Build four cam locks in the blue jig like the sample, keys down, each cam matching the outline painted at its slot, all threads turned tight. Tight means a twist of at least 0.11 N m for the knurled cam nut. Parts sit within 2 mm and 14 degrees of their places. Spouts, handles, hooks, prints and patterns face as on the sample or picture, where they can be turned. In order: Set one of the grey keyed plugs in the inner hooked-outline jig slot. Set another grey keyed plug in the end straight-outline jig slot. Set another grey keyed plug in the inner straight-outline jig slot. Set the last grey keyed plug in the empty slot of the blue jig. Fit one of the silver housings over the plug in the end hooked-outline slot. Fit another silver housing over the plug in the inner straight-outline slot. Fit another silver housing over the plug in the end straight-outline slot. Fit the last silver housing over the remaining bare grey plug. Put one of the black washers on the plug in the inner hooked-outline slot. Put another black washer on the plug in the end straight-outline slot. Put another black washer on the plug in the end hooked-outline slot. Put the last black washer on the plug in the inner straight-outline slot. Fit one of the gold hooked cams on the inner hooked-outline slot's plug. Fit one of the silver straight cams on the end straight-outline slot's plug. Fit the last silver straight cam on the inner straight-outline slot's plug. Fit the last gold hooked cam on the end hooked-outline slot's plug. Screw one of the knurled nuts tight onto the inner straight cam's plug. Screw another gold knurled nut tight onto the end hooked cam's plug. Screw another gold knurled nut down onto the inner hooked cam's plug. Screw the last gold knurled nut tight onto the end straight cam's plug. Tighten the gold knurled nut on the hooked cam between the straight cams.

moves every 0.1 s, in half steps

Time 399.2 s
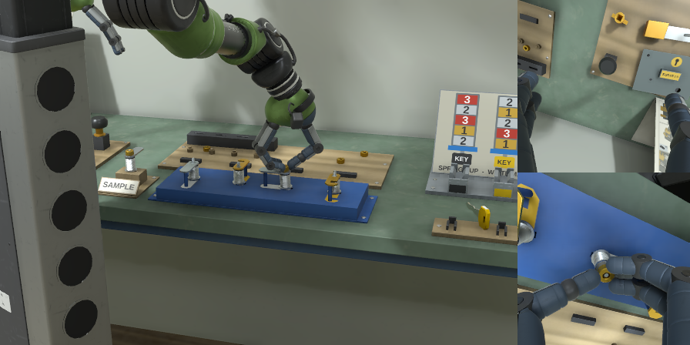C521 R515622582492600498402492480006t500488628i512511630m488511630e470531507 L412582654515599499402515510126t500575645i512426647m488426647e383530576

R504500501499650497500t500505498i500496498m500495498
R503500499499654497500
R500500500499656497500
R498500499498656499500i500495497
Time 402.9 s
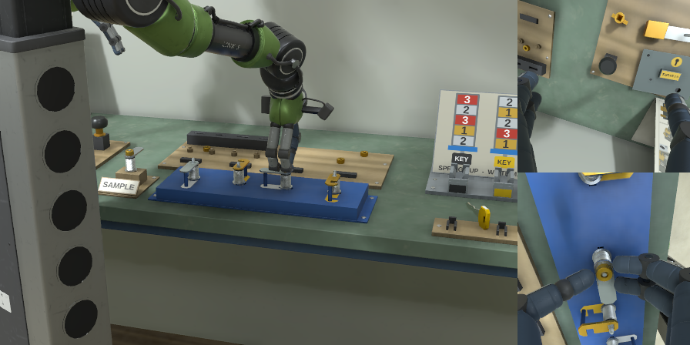C521 R515622583498600492475492403017t500482630i512517631m488517631e459530511 L412582654514599499402515510126t500575645i512426647m488426647e383530576

R498498503502376501500
R498498506503360502500
R499498504504350501500
R499498502503346502500
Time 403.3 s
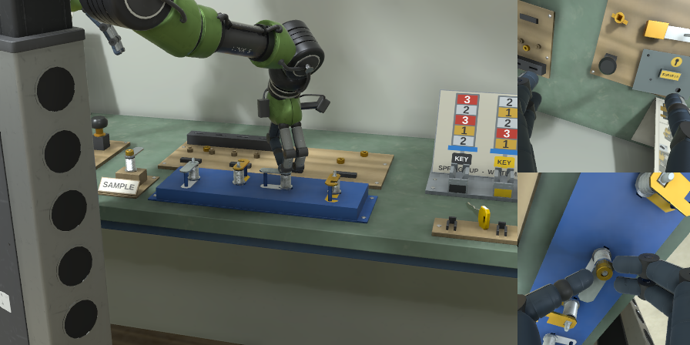C521 R515622583503600492533492406018t500482630i512517631m488517631e460533518 L412582654515599499402515510126t500575645i512426647m488426647e382530576

R499498502502344501500
R500498500501344503500
R498498499501344503500
R498498496499344502500
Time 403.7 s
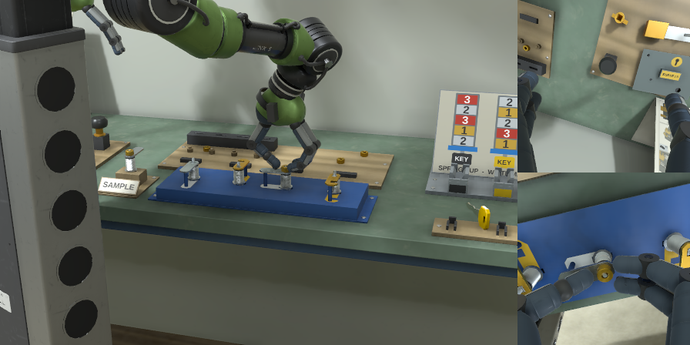C521 R515622583508600498595492470018t500482630i512517631m488517631e468535524 L412582654514599499402515510126t500575645i512426647m488426647e383530576

R497498498499346502500
R497500498499346502500
R498500499498346503500
R499500497496346502500
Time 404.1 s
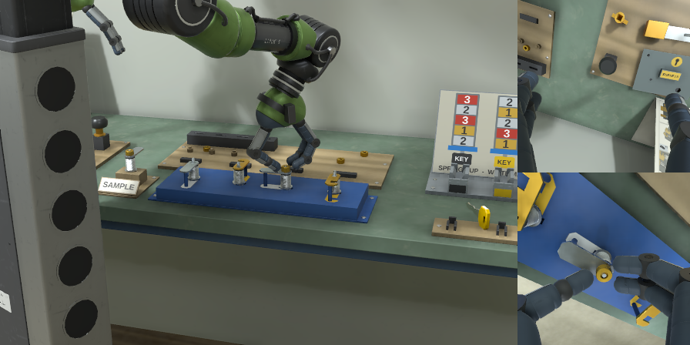C521 R515622583507600504586492550018t500482630i512517631m488517631e474537527 L412582654514599498402515510126t500575645i512426647m488426647e383530576

R499498497497350501500
R499498497499366502500
R498498496499392502500
R499498497499430502500
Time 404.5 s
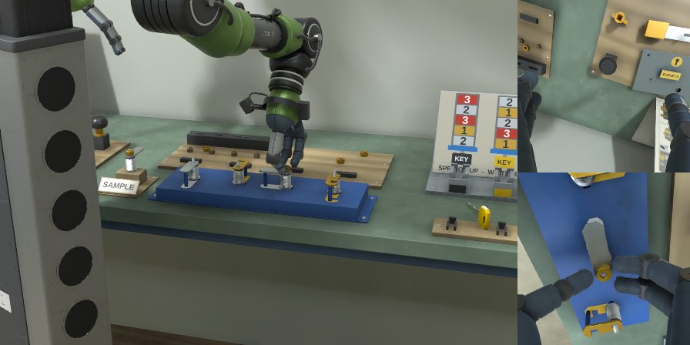C521 R515622583503600507537492593018t500482630i512517631m488517631e476537526 L412582654514599498402515510126t500575645i512426647m488426647e383530576

hold
hold
hold
hold
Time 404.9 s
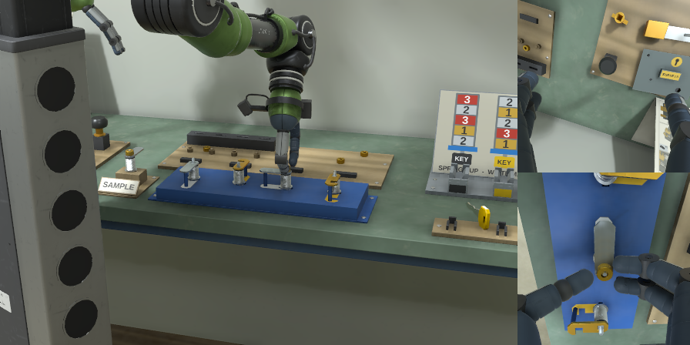C521 R515622583501600507515493599018t500482630i512517631m488517631e476537526 L412582654514599498402515510126t500575645i512426647m488426647e383530576

hold
R498500499t500501499i500499499m500499499
R498502499t500503499i500498499m500497499
Rt500503500i500496500m500496500
Rt500504500i500495500m500495500
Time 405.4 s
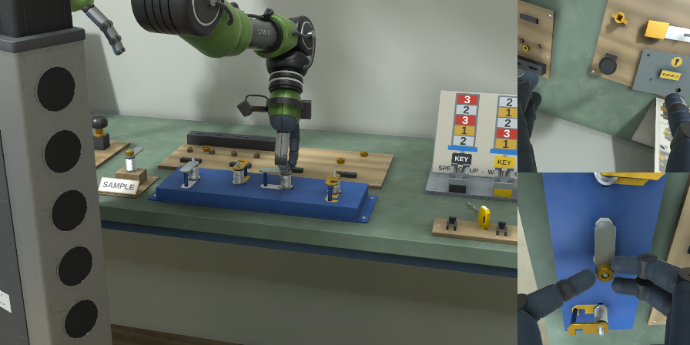C521 R515622582501600507515493599013t500484629i512514630m488514631e476537526 L412582654514599498402515510126t500575645i512426647m488426647e383530576

Rt500504500m500495500
Rt500505500i500495500m500495500
Rt500500501i500495500m500495500
Rt500499500i500495500m500500499
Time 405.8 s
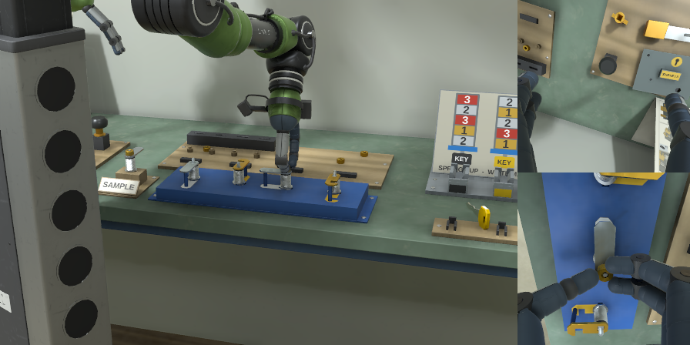C521 R515622583501600507515493599007t500486630i512510631m488510632e476537526 L412582654514599498402515510126t500575645i512426647m488426647e383530576

Rt500502499i500500499m500498499
Rt500506497i500500499m500498498
Rt500507497i500499499m500497499
R498500499501504498500t500505497i500498499m500496498
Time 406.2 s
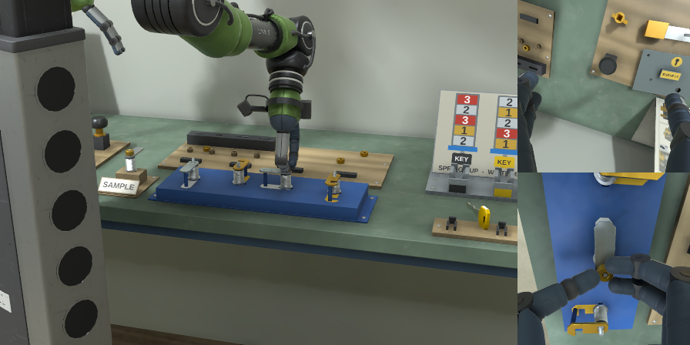C521 R515622583501600507515493599005t500488629i512510630m488511631e476537526 L412582654514599498402515510126t500575645i512426647m488426647e383530576

R498500499500524500500t500504498
R498500499500548500500
R499500502500580500500
R499500502500604500500
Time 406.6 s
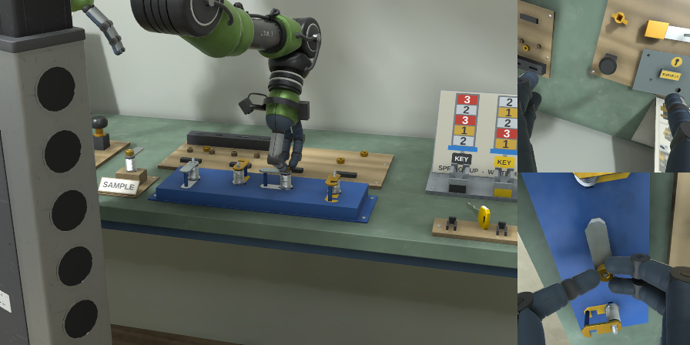C521 R515622583503600507541492591005t500488629i512510630m488511631e476537526 L412582654514599498402515510126t500575645i512426647m488426647e383530576

R499500502500620500500
R498500499499626502500
R498500499499630502500
R498500499499630502500
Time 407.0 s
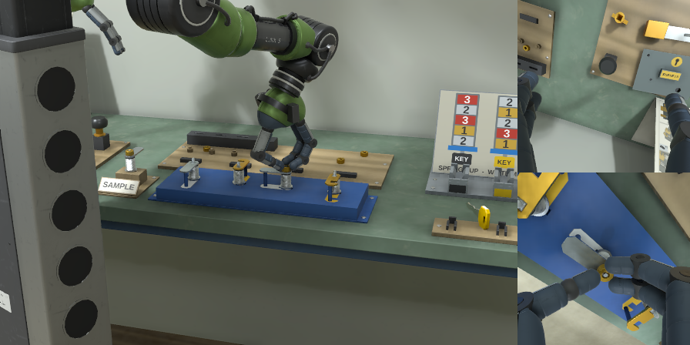C521 R515622583507600504588493547005t500488629i512510630m488511631e474537527 L412582654514599498402515510126t500575645i512426647m488426647e383530576

R497500501500632500500i500497498m500494497
R497500501500630500500t500504498
R497500501500616500500
R498500499502598501500t500502499i500498499m500496498
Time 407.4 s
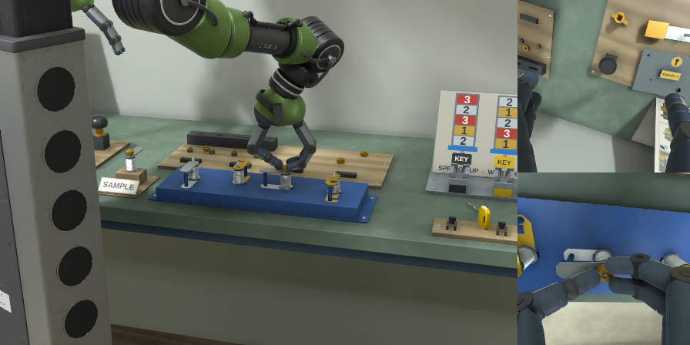C521 R515622583508600499599492489005t500488629i512510630m488511631e469536525 L412582654514599498402515510126t500575645i512426647m488426647e383530576

R500498500502564501500t500501500i500499500m500499500
R500498500502536501500t500499500i500501500m500501500
Rt500498500i500503500m500502500
Rt500496500i500504500m500503500
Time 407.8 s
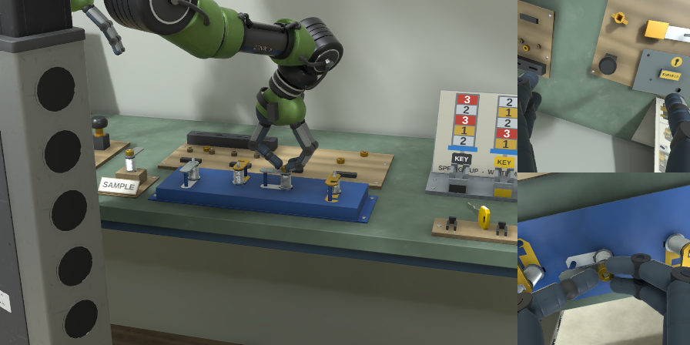C521 R515622583507600498592493462007t500487629i512510630m488513632e467535524 L412582654514599499402515510126t500575645i512426647m488426647e383530576

Rt500495500i500505500m500504500
Ri500505500m500504499
hold
hold
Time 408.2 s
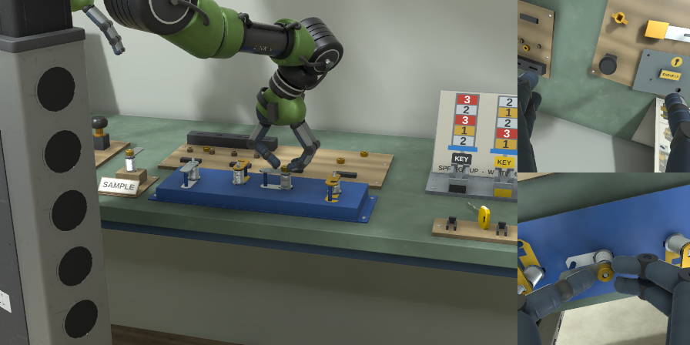C521 R515622583507600498592493461017t500482629i512516630m488517631e467535524 L412582654514599499402515510126t500575645i512426647m488426647e383530576

R498502496501500503500i500500501m500499499
R498504496503500507500t500503499i500497499m500497499
R498504496t500503500i500497500m500497500
Rt500504500i500495500m500496500
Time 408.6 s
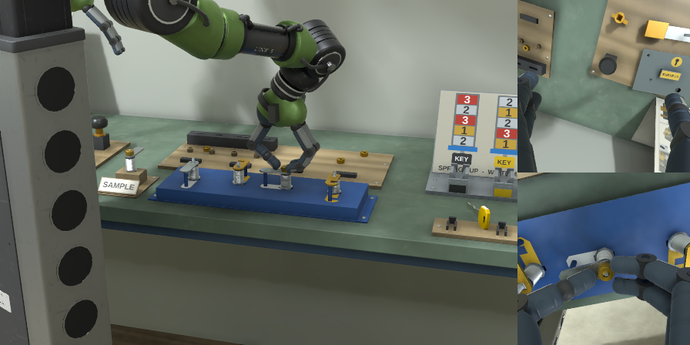C521 R514622583504600499592496461013t500484629i512514630m488515630e467535524 L412582654514599498402515510126t500575645i512426647m488426647e383530576

Rt500504501i500496501m500496501
Rt500504500i500495500m500495500
Rt500505500i500501500m500495500
Rt500499500m500495500
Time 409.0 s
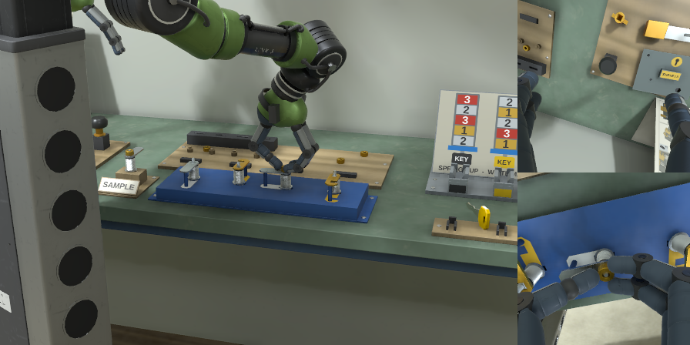C521 R514622583504600499592496461007t500488630i512513631m488510631e467535525 L412582654514599498402515510126t500575645i512426647m488426647e383530576

Rt500504497i500495497m500497498
Rt500509494i500490495m500494496
Rt500511493i500489495m500494495
R500500500500504500500
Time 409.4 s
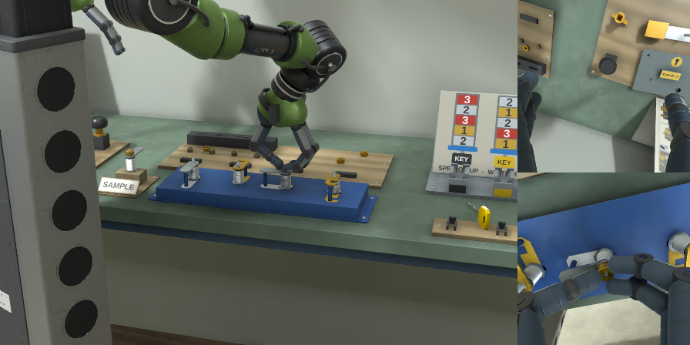C521 R514622583504600499592496461002t500491627i512512631m488508630e467535525 L412582654514599498402515510126t500575645i512426647m488426647e383530576

R498500499499528502500
R500502500500558500500t500506498i500488493m500494497
R500502500500582500500
R500502500500594500500t500507497i500487492m500493496
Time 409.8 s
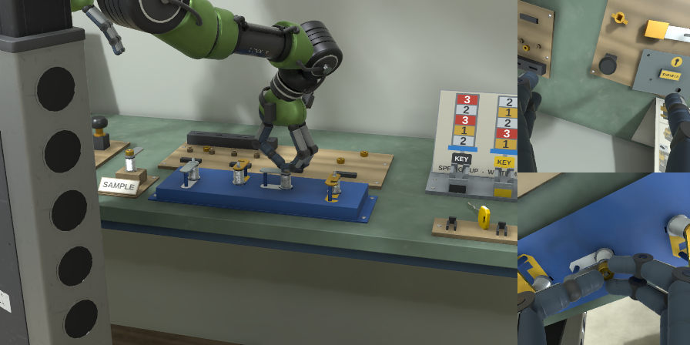C521 R514622583503600498578496437002t500491626i512512632m488508630e464535523 L412582654514599498402515510126t500575645i512426647m488426647e383530576

R500502500500598500500
R499502502502598501500i500486491m500492495
R499502502502600501500t500508496
R499502502502600501500
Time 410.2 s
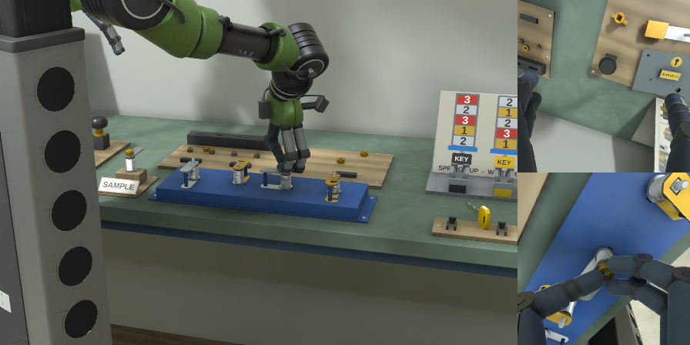C521 R514622583501600496537496407002t500491626i512512632m488508630e459533519 L412582654514599498402515510126t500575645i512426647m488426647e383530576

R500502500500600500500t500509496i500485490m500491494
R500502500500600500500
R498502499500600500500
R500502500501596498500
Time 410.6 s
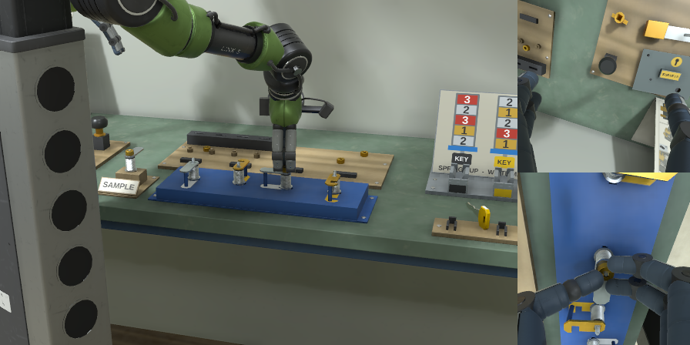C521 R515622583499600495485495401002t500491626i512512632m488508630e457531513 L412582654515599498402515510126t500575645i512426647m488426647e383530576

R499502502503572499500
hold
R497502501503520499500
hold
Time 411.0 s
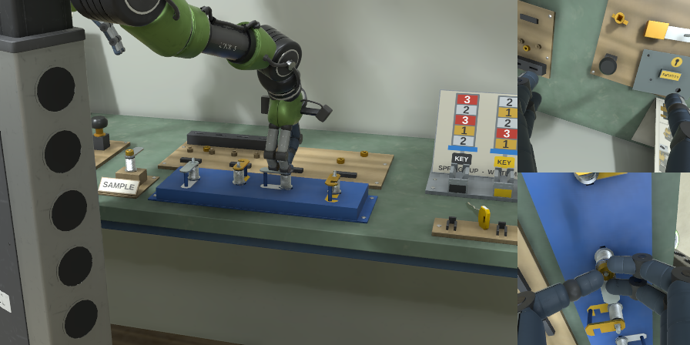C521 R515622583499600497463497407002t500491626i512512632m488508630e459530509 L412582654514599499402515510126t500575645i512426647m488426647e383530576

hold
hold
hold
R497502501500492500500t500508497i500485489
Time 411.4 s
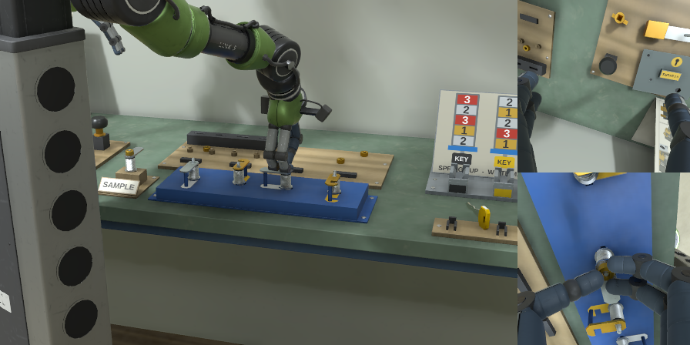C521 R515622583499600497462497408002t500491626i512512632m488508630e459529509 L412582654514599499402515510126t500575645i512426647m488426647e383530576

R497502501500482500500
R498502499499476502500
R498502499499474502500t500506498i500488492m500493495
R498502499499476502500t500502499i500496497m500498498
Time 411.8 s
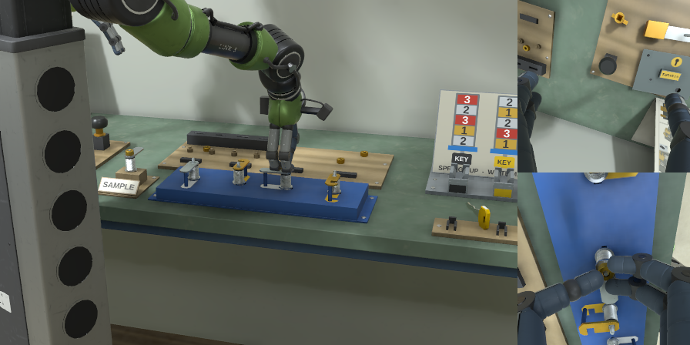C521 R515622583499600496473496404002t500491627i512512632m488508630e458530510 L412582654514599499402515510126t500575645i512426647m488426647e383530576

R497502501502478501500t500499500i500501500m500501500
Rt500498500i500502500m500503500
Rt500496500i500503500m500504500
R498502499500496500500t500495501i500505500m500505500
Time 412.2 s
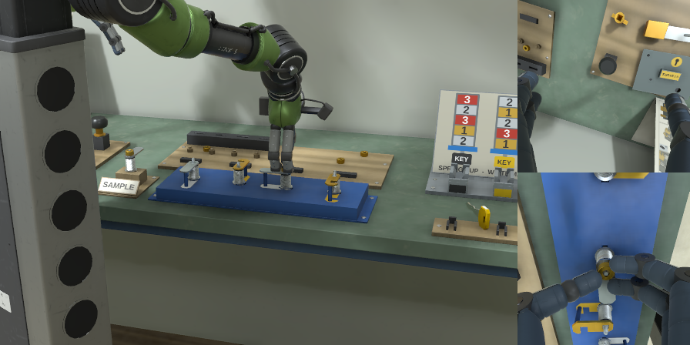C521 R514622583499600497481497402006t500489626i512514632m488511630e457530511 L412582654514599499402515510126t500575645i512426647m488426647e382530576

R500500500t500495501m500504500
hold
Rm500503501
Rt500498501i500500499
Rt500498502i500499499m500502501
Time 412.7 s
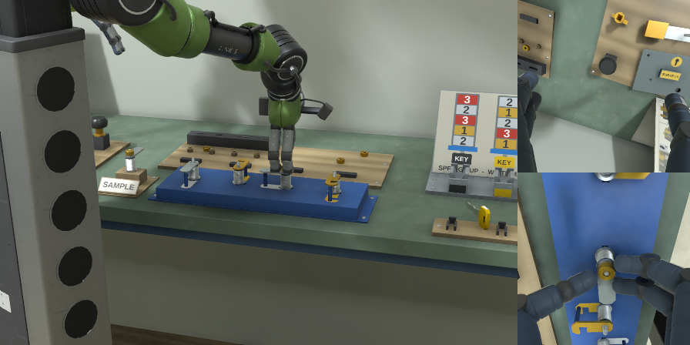C521 R515622583499600497481497402014t500485627i512518632m488515630e457530511 L412582654514599499402515510126t500575645i512426647m488426647e382530576

hold
Rm500501500
Rt500499501
hold
R500498500t500498501m500502500
R500482500t500499500
R504464505500496500500t500499500m500501500
R518458527500478500500
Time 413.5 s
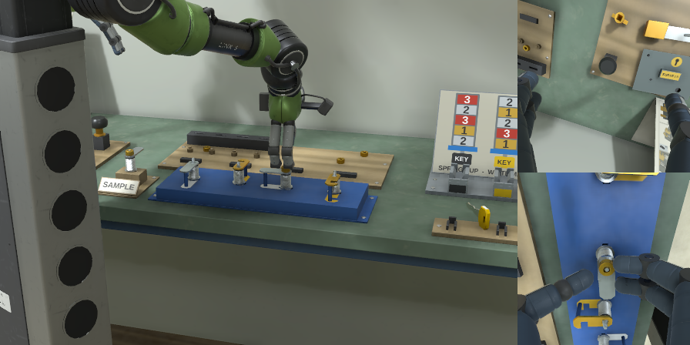C521 R515619584500600497482497402018t500482630i512517631m488517631e457530511 L412582654514599499402515510126t500575645i512426647m488426647e383530576

R537464556500456500500
R554484584502434501500
R566502602502422501500
R572516611503414502500
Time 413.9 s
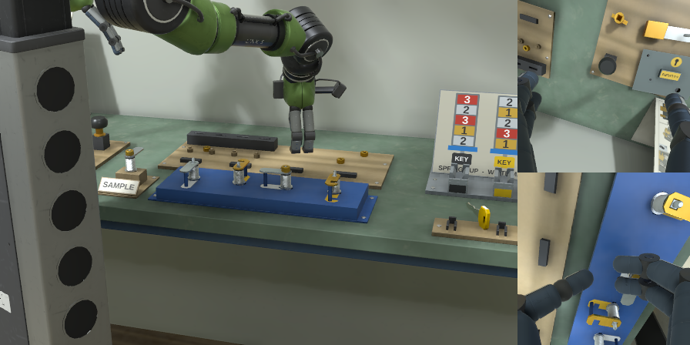C521 R523617596501600497515497401018t500482630i512517631m488517631e465534520 L412582654515599499402515510126t500575645i512426647m488426647e382530576

R576522616503410502500
R575524618503410502500
R575524618503410502500
R574526617503410502500
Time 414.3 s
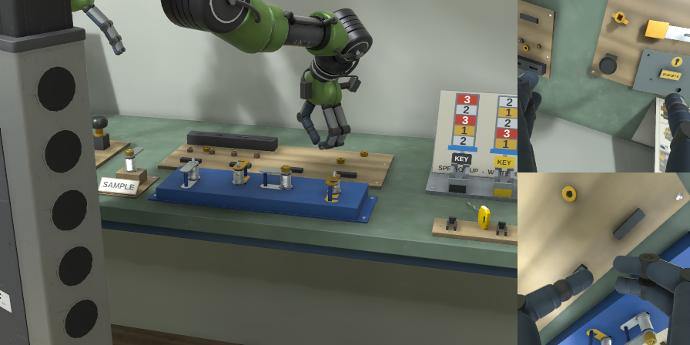C521 R535621614501600498559498420018t500482630i512517631m488517631e484538539 L412582654514599499402515510126t500575645i512426647m488426647e383530576

R571528610503414502500
R556536588503430502500
R538540562503452502500
R519532532502472501500
